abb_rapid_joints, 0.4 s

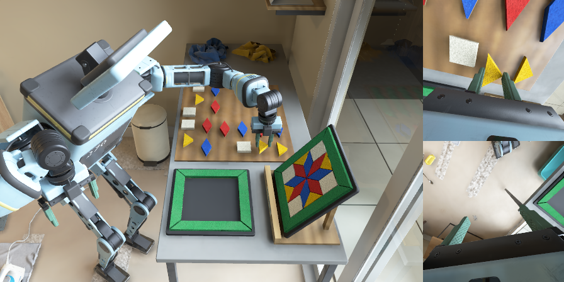R joints 149 72 -77 129 -58 112 -103, 332 -317 251, 0 0 -100, 20 98 0, 110. L joints 110 52 -70 83 81 -99 -29, 583 373 57, 0 0 -100, 85 53 0, 38. Torso joints 329. Base. Camera 927 -615 988, -38 64 -67, 86 51 0
T_ROB_R: MoveAbsJ [148.8,71.8,-77.3,129.3,-57.5,112.4,-103.4], vmax, fine, tool0;
T_ROB_R: g_MoveTo 110.0;
T_ROB_L: MoveAbsJ [110.1,51.6,-70.4,82.7,81.3,-98.6,-28.6], vmax, fine, tool0;
T_ROB_L: g_MoveTo 38.2;
Set_torso [329.3];
Set_base [0.0,0.0,0.0];

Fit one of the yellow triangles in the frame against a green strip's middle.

T_ROB_R: MoveAbsJ [148.9,71.7,-77.2,129.1,-57.4,112.5,-103.3], vmax, fine, tool0;
T_ROB_L: MoveAbsJ [110.7,46.7,-71.7,90.8,82.4,-100.0,1.8], vmax, fine, tool0;
T_ROB_L: g_MoveTo 32.3;
Set_torso [328.1];
Set_base [-0.2,0.1,0.0];
